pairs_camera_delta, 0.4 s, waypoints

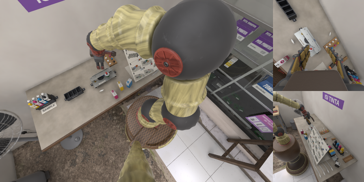R -253 -205 713, -28 6 96, -3 -100 5, 70. Base. Camera 1653, -1 -39 -92

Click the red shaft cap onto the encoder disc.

position x=+1 y=-1 z=+0 rotation rx=+0.1 ry=-0.1 rz=+0.0 | base forward=+1 left=+1 turn_left=+0.0
